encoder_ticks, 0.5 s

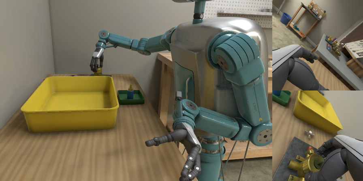R joints 53 67 -17 65 99 -90 -70, 512 -526 74, 1 0 -100, 55 84 0, 45, tips 17 16 124, 21 76 125, 4 76 125. L joints -19 -1 -6 144 105 74 -22, 362 399 78, 88 46 -13, 47 -87 17, 96, tips 15 12 123, 21 -106 124, 4 -106 125. Torso joints 168. Base. Camera 522 797 390, -18 -93 -33, -98 18 4
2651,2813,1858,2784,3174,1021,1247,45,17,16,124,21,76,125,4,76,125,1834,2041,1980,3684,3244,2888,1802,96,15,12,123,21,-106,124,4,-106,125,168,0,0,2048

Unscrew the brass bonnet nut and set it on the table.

2869,2711,1755,2565,3077,813,955,30,15,43,118,20,58,122,4,65,122,1834,2041,1981,3683,3244,2888,1803,96,15,12,123,21,-106,124,4,-106,125,168,0,0,2048
